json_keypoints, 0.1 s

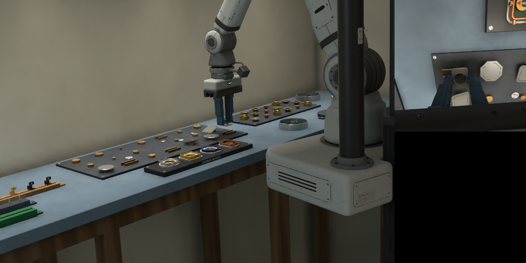R 464 97 45, 0 0 -100, -22 98 0, 26. Camera -1034 1130 454, 82 -52 -23, -54 -84 -6
{"arm": {"points": [464.3, 97.0, 164.5, 469.2, 74.6, 44.5, 459.3, 119.3, 44.5]}}

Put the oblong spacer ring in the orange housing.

{"arm": {"points": [430.5, 117.8, 173.6, 435.0, 96.3, 53.6, 425.9, 139.2, 53.6]}}
